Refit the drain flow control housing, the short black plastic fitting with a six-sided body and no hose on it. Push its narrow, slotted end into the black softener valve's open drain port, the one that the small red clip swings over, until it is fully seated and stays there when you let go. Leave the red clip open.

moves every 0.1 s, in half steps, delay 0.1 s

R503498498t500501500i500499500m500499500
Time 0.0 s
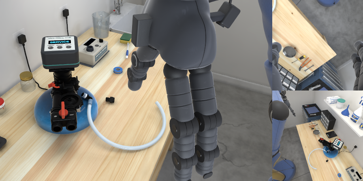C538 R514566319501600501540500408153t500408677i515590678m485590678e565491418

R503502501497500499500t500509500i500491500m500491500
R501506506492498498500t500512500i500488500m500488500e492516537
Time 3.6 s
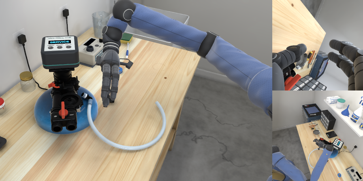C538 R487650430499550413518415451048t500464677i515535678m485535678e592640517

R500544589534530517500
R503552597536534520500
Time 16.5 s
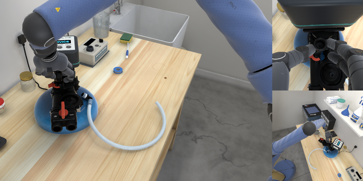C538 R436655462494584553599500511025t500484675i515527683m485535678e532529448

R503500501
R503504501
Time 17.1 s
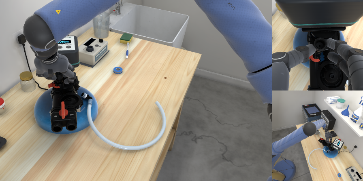C538 R436657463494584553599500511025t500484675i515527683m485535678e532530449

R503504498
R503506498
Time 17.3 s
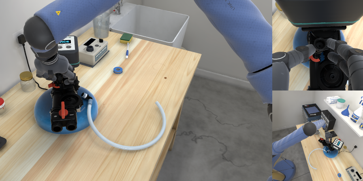C538 R436658462494584553599500511025t500484675i515527683m485535678e531530449

R502504499
R502504499
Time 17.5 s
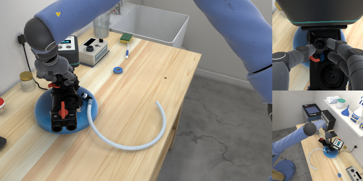C538 R436659462494584553599500511025t500484675i515527683m485535678e531530449

hold
hold
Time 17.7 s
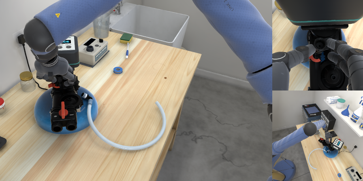C538 R436660462494584553599500511025t500484675i515527683m485535678e530531449

hold
Rt500499501i500491498
Rt500499500i500499500
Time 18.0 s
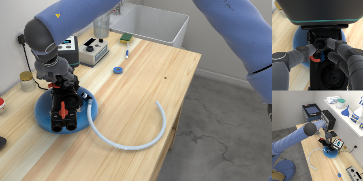C538 R436660462494584553599500511025t500484675i515527683m485535678e530531449

Rt500499500i500502500m500502500
Rt500499499i500503500m500503500
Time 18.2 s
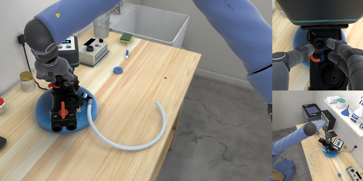C538 R436660462493584553599500511028t500481676i515527683m485535678e530531449

Rt500498499i500504499m500505500
Rt500489500i500508497m500508500
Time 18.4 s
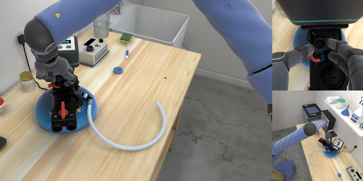C538 R436660462494584553599500511029t500481676i515530683m485536678e530531449

Rt500488501i500507496m500505500
Ri500502497m500501500
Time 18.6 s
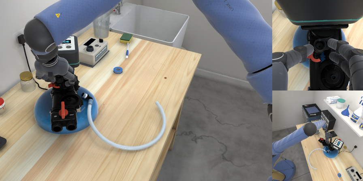C538 R436660462494584553599500511035t500478676i515532682m485539678e530531449

Ri500498498m500497500
Rt500498500i500496499m500494500
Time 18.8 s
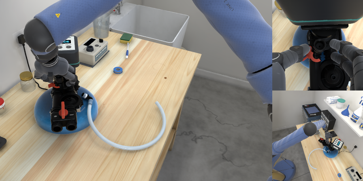C538 R436660462494584553599500511046t500470676i515536680m485542678e530531449

Rm500493500
Ri500497499m500493500
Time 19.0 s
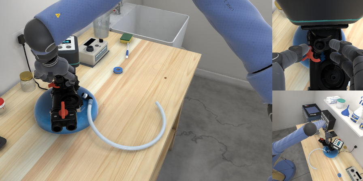C538 R436660462494584553599500511045t500469676i515533679m485539678e530531449

Rm500494500
hold
